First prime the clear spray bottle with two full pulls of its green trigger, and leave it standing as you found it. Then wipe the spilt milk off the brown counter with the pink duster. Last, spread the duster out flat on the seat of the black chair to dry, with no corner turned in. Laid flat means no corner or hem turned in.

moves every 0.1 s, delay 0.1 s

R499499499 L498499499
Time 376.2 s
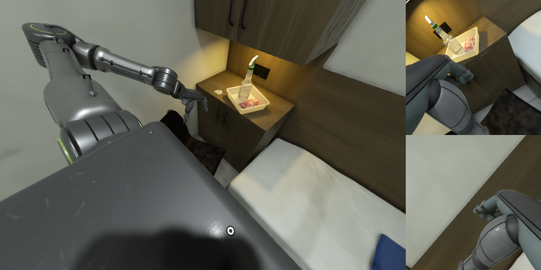C553 R702610235499501600599487501114t518487647i525624648m505625649r485625645l467623622e611617128 L491621377500600500425500434115t518513647i525376648m505376649r485375645l467377622e388540363

Lm500502500
Li498500500m500523498r500512501l500503501
Li495500500m500552482r500549492l502526508
Li494500499m502563454r502569465l507563495
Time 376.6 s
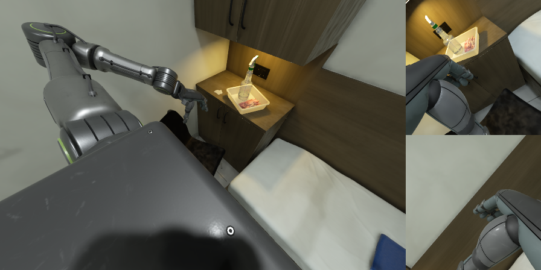C553 R701610235499501600599487501114t518487647i525624648m505625649r485625645l467623622e611617128 L491621377500600500425500434111t518513647i524376648m505392648r485384646l467380624e388540363

Lm503544450r503557437l509571461
Li498499500m502518466r503525446l506544446
Ll501511459
Lm500501493l500499485
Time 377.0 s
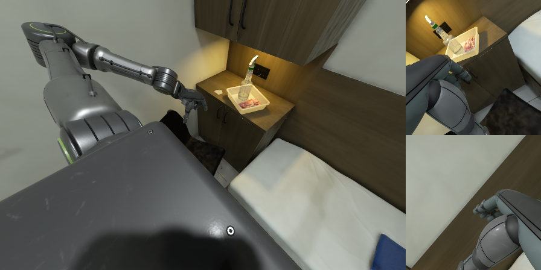C553 R701610235499501600599487501114t518487647i525624648m505625649r485625645l467623622e611617128 L491621377500600500425500434084t518513647i519375648m507448595r488452582l475456582e388540363

Lm500500494r500500498
R499501499 L499500500l501500498e500505500
R499505499e500507501 L499505500l501500498e500509500
R499511499e500513501 L499511499l501500498e500515500
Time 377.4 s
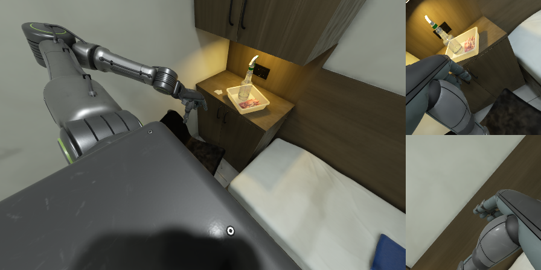C553 R701610235499501600599487501114t518487647i525624648m505625649r485625645l467623622e611617128 L491621377500600500425500434083t518513647i518376648m507448588r488452579l475455574e388540363

R499518499e500520501 L499518499l500499498e500521500
R499525499e500526502 L499524499e498531499
R500531499e499530503 L499530499e496548498
R500532499e499531503 L499531499e495549498
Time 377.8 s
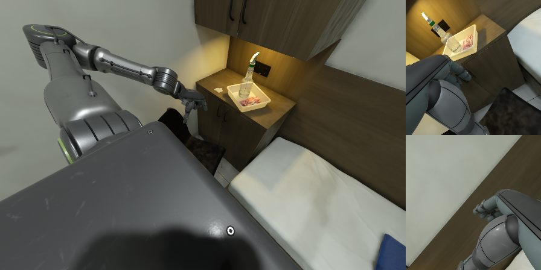C553 R704615234499501600599487501114t518487647i525624648m505625649r485625645l467623622e613620127 L493626375500600500425500434084t518513647i518376648m507448588r488452579l475454571e390545361

R499529499e500530502 L499530500e497542499
R499528499e500530501 L498529500e499536499
R499528499e500529501 L499528499e499534499
R499528499e500529501 L499528499e499533499
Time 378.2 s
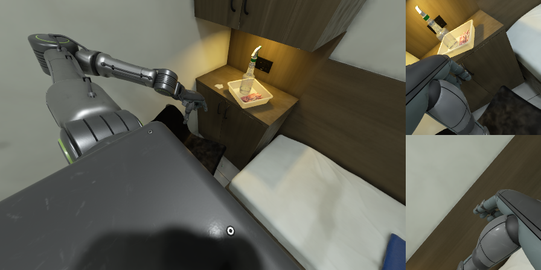C552 R700613236499501600599487502114t518487647i525624648m505625649r485625645l467623622e610618129 L488624377500600500425500434084t518513647i518376648m507448588r488452579l474454571e385547362

R499528499e500529501 L499528499e499532500
R499528499e500529501 L499528499e500530500
R499527499e500529501 L499527500e500528500
R499527499e500528501 L499526499e500527500
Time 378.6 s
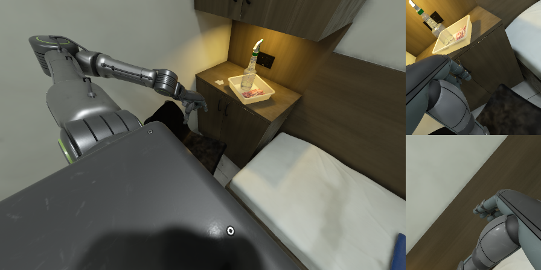C552 R697611231500501600599487500114t518487647i525624648m505625649r485625645l467623622e605616125 L488622374500600500424500435084t518513647i518376648m507448588r488452579l474454571e384546361

R499526499e500527501 L499526499e500527500
R499527499e500528501 L498527499e500529500
R499526499e500528501 L498527500e500529500
R499526499e500528501 L499526500e500529500
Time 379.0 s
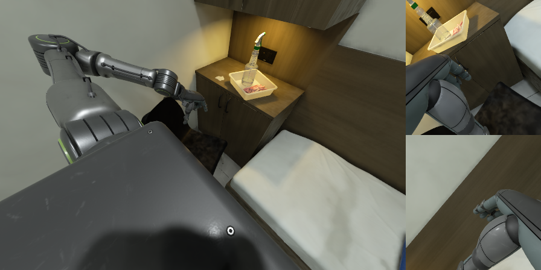C553 R697611235500501600599487500114t518487647i525624648m505625649r485625645l467623622e604616130 L488622379500600500424500435084t518513647i518376648m507448588r488452579l474454571e384545367

R500526499e501528501 L499526500e500528500
R500525499e501527500 L499524499e502522501
R500521499e502525499 L499521499e505508502
R499515499e502519499 L499515499e505501502
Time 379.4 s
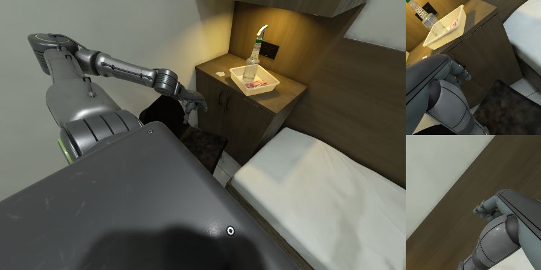C552 R705608236499501600599487501114t518487647i525624648m505625649r485625645l467623622e614613130 L494619377500600500425500434084t518513647i518376648m507448588r488452579l474454571e390542363

Le503499502
hold
hold
hold
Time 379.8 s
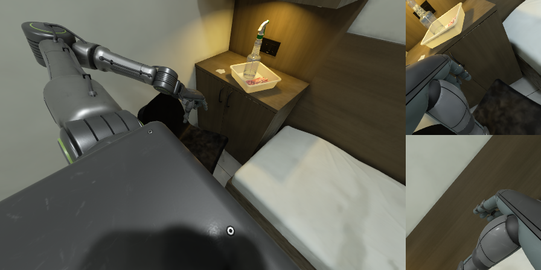C552 R702609234499501600599487501114t518487647i525624648m505625649r485625645l467623622e611616127 L492620376500600500424500434084t518513647i518376648m507448588r488452579l474454571e390540363

L505494512499497496500t500498501i499507502
L512488525497494491500t500495501i499510501
L520481540495492486500t500492501i500512501
R500500499 L525478548494490483500t500490501i500510500
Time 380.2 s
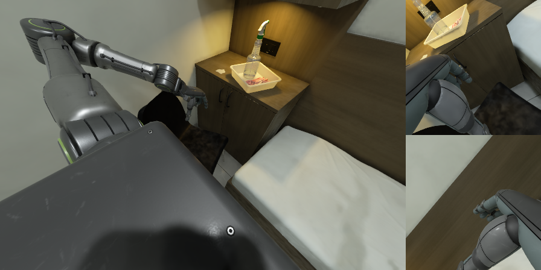C552 R703609234500501600599487501114t518487647i525624648m505625649r485625645l467623622e612617127 L495618381505600498427502432076t518510648i518385649m507448588r488452579l474454571e391538364

L527475553493489481500t500490500i500510500
L528475555493488480500i500510500
L528475555494488479500t500498498i500505500
L529476555494488479500t500499499i500504500
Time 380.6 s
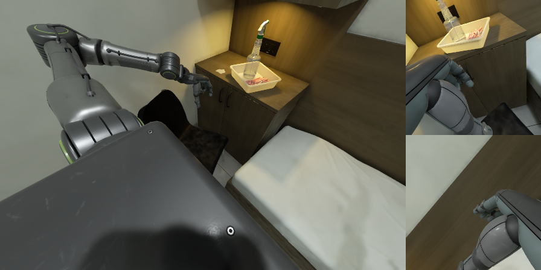C552 R703610234499501600599487501114t518487647i525624648m505625649r485625645l467623622e611617127 L505610398526596492437510423057t518498649i518398649m507448588r488452579l474454571e392541365

L530476554494488480500t500495500
L530476554493488480500t500491500
L531476554493488480500t500497500i500504500
L530477554493487480500t500488500i501514499m500500497r500500498l500499498
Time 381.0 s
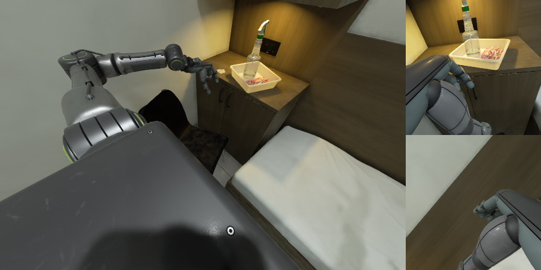C552 R703610234500501600599487501114t518487647i525624648m505625649r485625645l467623622e612617127 L516602416548587490451516414050t518492648i518400649m507448588r488452579l474454571e395560368

L531477553494487480500t500499500i500499500m500500501r500500501l501500500
L531477553494487480500t500499500i500497500m500500501r500500501
L531477553494487480500t500502499i500492500r500500501
L531478553493487480500i500497500
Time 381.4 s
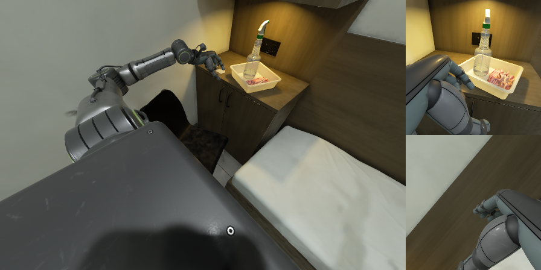C552 R703610234500501600599487501114t518487647i525624648m505625649r485625645l467623622e611616127 L527594434567573491468518407046t518489648i518403649m507448588r488452579l475454571e407576372

L531478552493488480500
L532478552493488480500
L532478552494487480500
L532478552494487480500t500500501
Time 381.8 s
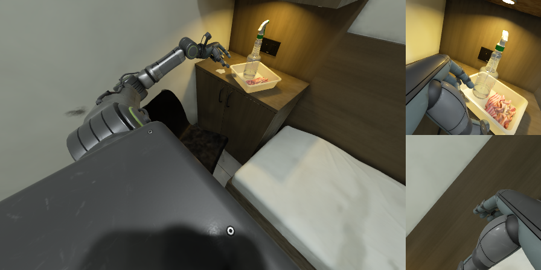C552 R702610234500501600599487501114t518487647i525624648m505625649r485625645l467623622e611616127 L538586452583556495484515402047t518489647i518400649m507448588r488452579l475454571e423587377

L532478552493487480500
L533477552493487480500
L533478552493487480500
L533478550494487481500
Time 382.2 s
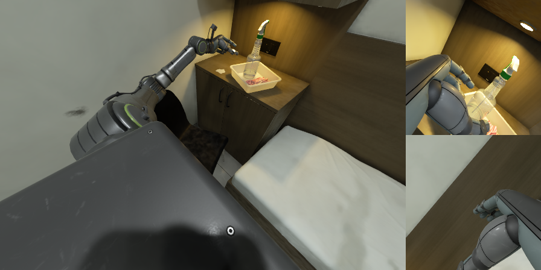C552 R702610234500501600599487501114t518487647i525624648m505625649r485625645l467623622e611616127 L549578470593536503500509400047t518489648i518400649m507448588r488452579l475454571e442591381

L529481544494488484500
L524485535495490487500
L515490521
L507495510499496496500
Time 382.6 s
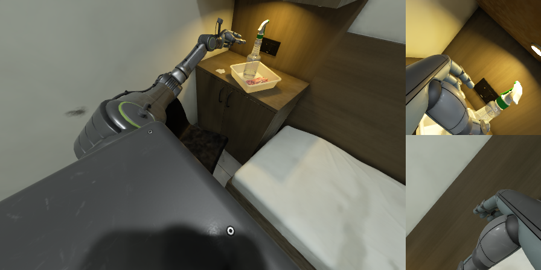C552 R702610234500501600599487501114t518487647i525624648m505625649r485625645l467623622e611616127 L558571484597520513513501401047t518489648i518400649m507448588r488452579l475454571e460589385

hold
hold
hold
hold
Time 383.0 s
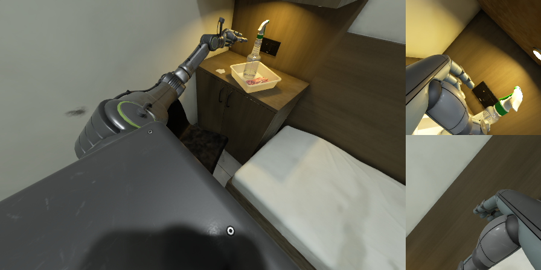C552 R702610234500501600599487501114t518487647i525624648m505625649r485625645l467623622e611616127 L559570486597518515515500401047t518489648i518400649m507448588r488452579l475454571e464589385

hold
L499498499
L498497498
hold
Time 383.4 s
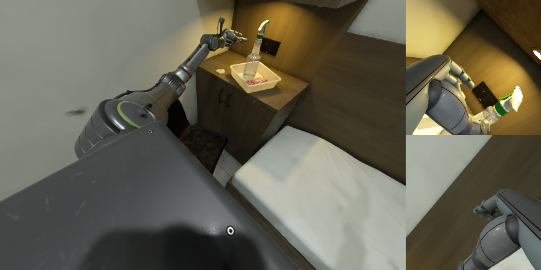C552 R702610234499501600599487501114t518487647i525624648m505625649r485625645l467623622e611616127 L559570486597518515515500401047t518489648i518400649m507448588r488452579l475454571e464589385

hold
hold
hold
L511507501500499500500t500498500i500504500
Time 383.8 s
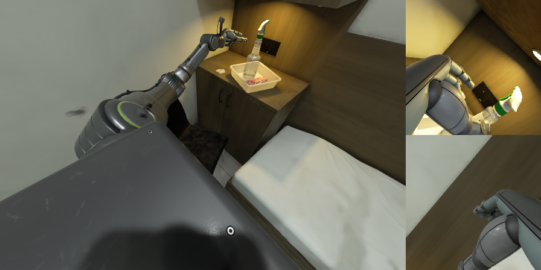C552 R702610234499501600599487501114t518487647i525624648m505625649r485625645l467623622e611616127 L559570486597518515515500401047t518489648i518400649m507448588r488452579l475454571e464589385

L523515503500497500500t500494500i500505500
L536523504500496499500t500496500i500505500
L541525505500495499500t500496500i500505500
L540521504500496500500t500496500i500504500
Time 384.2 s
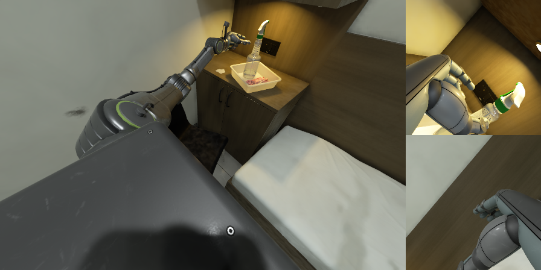C552 R702610234500501600599487501114t518487647i525624648m505625649r485625645l467623622e611616127 L566575488597517518518500402040t518484648i518406649m507448588r488452579l475454571e471590384

L535513504t500496500
L531506504500498500500t500498500i500503500
L528503505t500492499i500510499m500500498r500500498l500499498
L526501505t500500499i500501500m501500500r500500499l500500499
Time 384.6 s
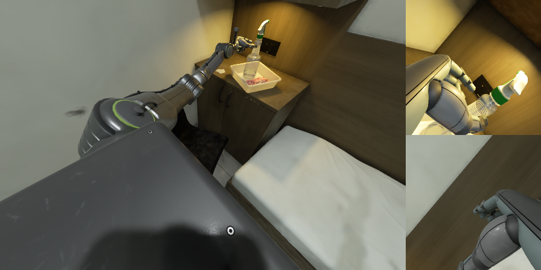C552 R702610234500501600599487501114t518487647i525624648m505625649r485625645l467623622e611616127 L578580490596517520521500402034t518480648i518410649m507448588r488452579l475454571e484589383

L524500504t500501500i500497500m500500501r500500501
L516498502t500503500r500500501l500500501
hold
hold
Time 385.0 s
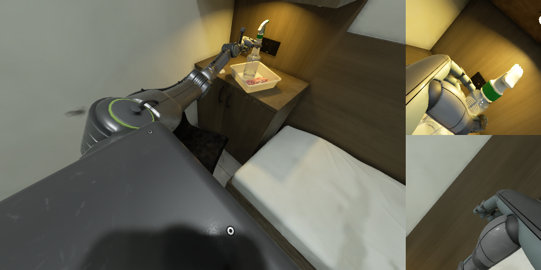C552 R701608235499501600599487501114t518487647i525624648m505625649r485625645l467623622e610615127 L584579492596517521521500402033t518480648i518409649m507448589r488452579l475454571e493582383

hold
hold
hold
hold
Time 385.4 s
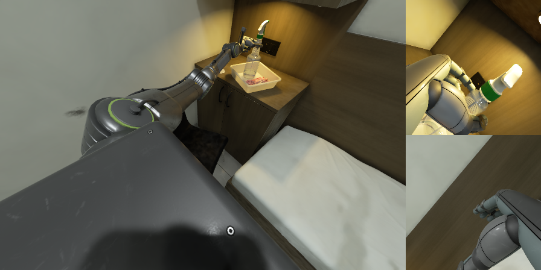C552 R702610234500501600599487501114t518487647i525624648m505625649r485625645l467623622e611616127 L586580491596517521521500402033t518480648i518409649m507448589r488452579l475453571e495583382

hold
L498499498
hold
hold
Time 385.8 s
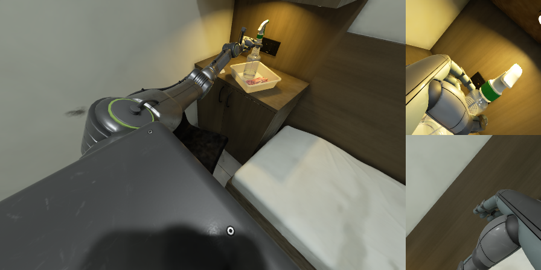C552 R702610234499501600599487501114t518487647i525624648m505625649r485625645l467623622e611616127 L586580491596517521521500402033t518480648i518409649m507448589r488452579l475453571e495583382

Lt500496500i500503500
Lt500493500i500506500
Lt500490500i500509500
Lt500489500i500511500
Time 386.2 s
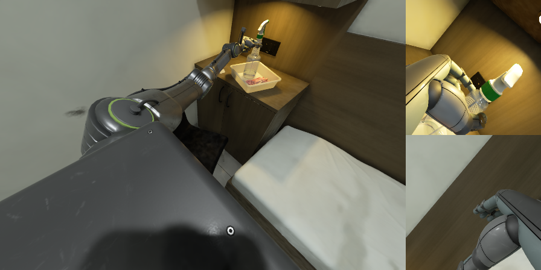C552 R702610234499501600599487501114t518487647i525624648m505625649r485625645l467623622e611616127 L586580491596517521521500402027t518475648i518413649m507448589r488452579l475453571e495583382

Lt499500500i500501500m500500499
Lt500497499i500504499m500500497r500500498l500500498
Lt501490497i501509497m500500496r500500496l501500497
Lt501486497i501511497m500500496
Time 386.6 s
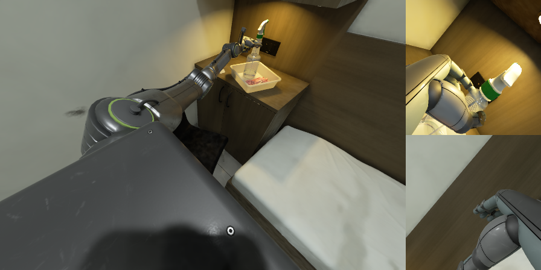C552 R702610234499501600599487501114t518487647i525624648m505625649r485625645l467623622e611616127 L586580491596517521521500402021t518472648i518418649m507448587r488452577l474453570e495583382

Lt501484497i502514497m500500496r500500496l501499497
L498498498m500500496r500500497l501499497
Lm500500496r500500497l501499497
Li502515497m500500496r500499497l500500497
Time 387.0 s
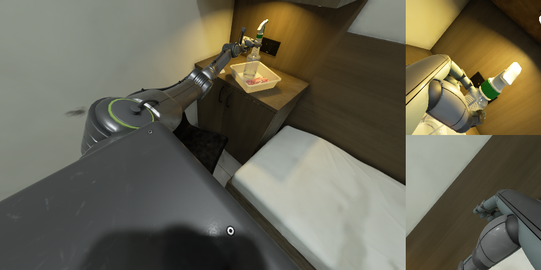C552 R702610234499501600599487501114t518487647i525624648m505625649r485625645l467623622e611616127 L586580491596517521521500402019t518470648i519418649m507448581r488452573l475452566e495583382

Lm500500496r500499497l500500497
hold
Li501515496m500499497r500499497l500499498
L499499497500497500500
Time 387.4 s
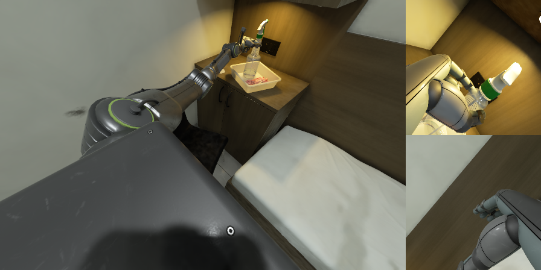C552 R701608235499501600599487501114t518487647i525624648m505625649r485625645l467623622e610615127 L584579492596517521521500402019t518470648i519418649m507448577r489451569l475452563e494582383

L499499497500494500500
L499499496500491500500m500499499r499498499l500499499
L500499496500489500500
L500499496500488500500
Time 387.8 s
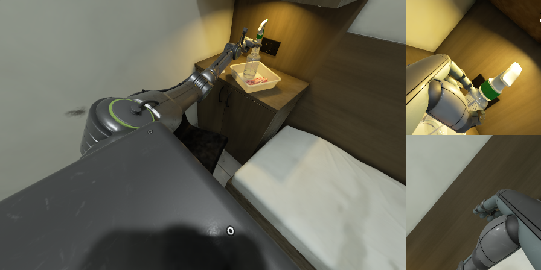C552 R702610234499501600599487501114t518487647i525624648m505625649r485625645l467623622e611616127 L586580491595518527528500404020t518470648i518419649m507447575r488450567l474451561e495586381

L500499496500487500500
L500499497500485500500
L500500497500482499500
L501499496500480499500
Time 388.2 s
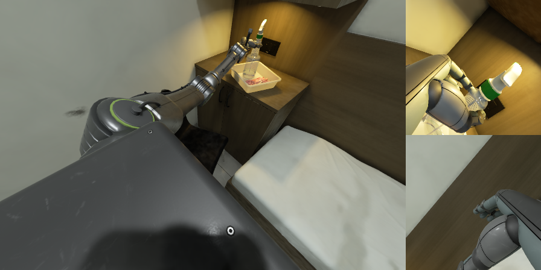C552 R702610234499501600599487501114t518487647i525624648m505625649r485625645l467623622e611616127 L586580491589518541542500409020t518470648i518419649m507446574r488449567l474450561e497589379

L501499496500478499500
L502499496500477500500
L501499497500476500500
L501499497500476500500
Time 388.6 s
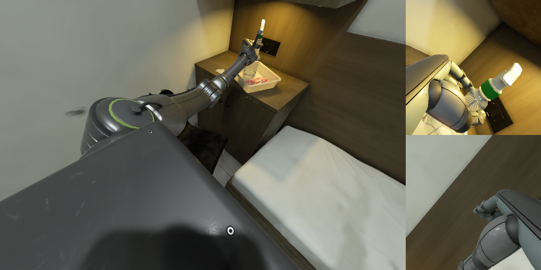C552 R702610234500501600599487501114t518487647i525624648m505625649r485625645l467623622e611616127 L586581491577518561562500422020t518470648i518419649m507446574r488449567l474450561e505591375

L502499497500476499500
L502499496500478500500
L502499496500481500500
L501498496500485500500
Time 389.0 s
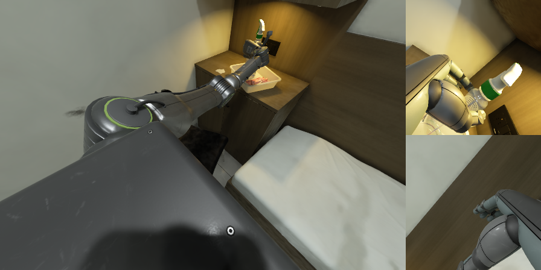C552 R702610234500501600599487501114t518487647i525624648m505625649r485625645l467623622e611616127 L586581491559517579580500440020t518470648i518419649m507446574r488449567l474450561e518585371

hold
hold
hold
hold
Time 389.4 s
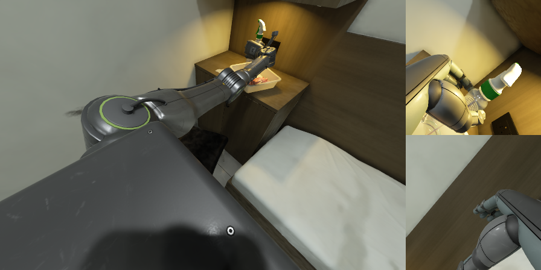C553 R701611234500501600599487500114t518487647i525624648m505625649r485625645l467623622e610618127 L586582492551517584586500448020t518470648i518419649m507446574r488449567l474450561e525577370

hold
hold
hold
hold
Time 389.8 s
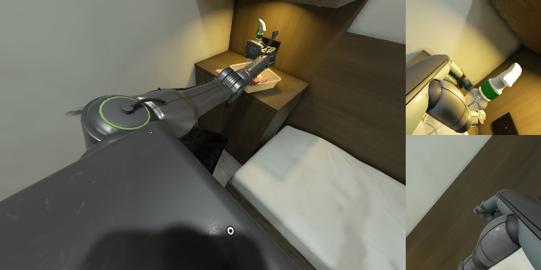C552 R701608235499501600599487501114t518487647i525624648m505625649r485625645l467623622e610615127 L585579492550517585586500449020t518470648i518419649m507446574r488449567l474450561e525574370

L496499498
hold
hold
L496499499
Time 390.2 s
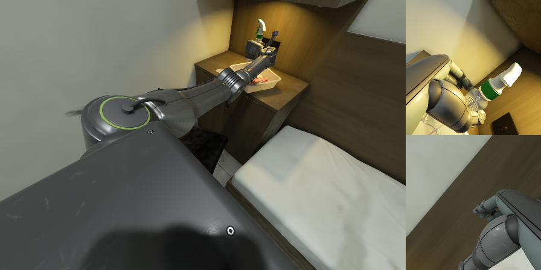C552 R701608235499501600599487501114t518487647i525624648m505625649r485625645l467623622e610615127 L585579492550517585586500449020t518470648i518419649m507446574r488449567l474450561e525574370

hold
hold
Lt502487497i502512497r500499499
Lt501494499i501505499r500500499
